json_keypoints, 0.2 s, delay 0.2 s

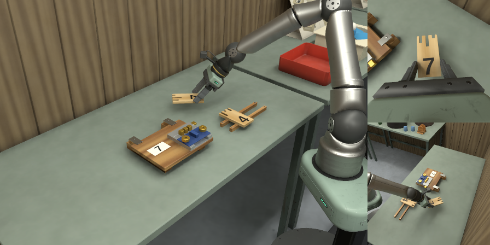R 439 -388 886, 62 -10 -78, -16 -99 0, 59. Base. Camera 764 920 1641, -17 -82 -55, -98 21 0
{"arm": {"points": [363.9, -376.4, 979.6, 444.7, -349.4, 886.3, 432.4, -427.1, 886.3]}, "base": [0.0, 0.0, 0.000]}

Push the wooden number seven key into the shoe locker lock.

{"arm": {"points": [367.6, -270.8, 1005.5, 450.5, -267.3, 912.2, 424.9, -331.1, 912.4]}, "base": [0.0, -0.1, 0.000]}
